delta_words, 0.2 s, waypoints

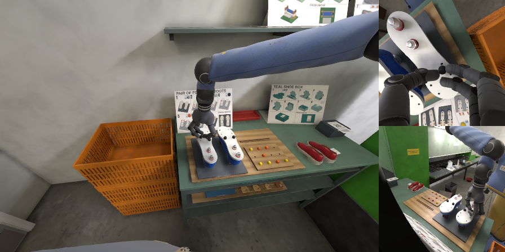R 67 490 504, 0 100 0, -87 0 49, 5, tips 0 -16 159, 15 16 161, -15 7 158. Base. Camera 638, 0 64 77, 100 0 0

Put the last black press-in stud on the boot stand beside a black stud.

R left 1 down 6 near 3 close 5t500504497i500493497m500500500 B500500500
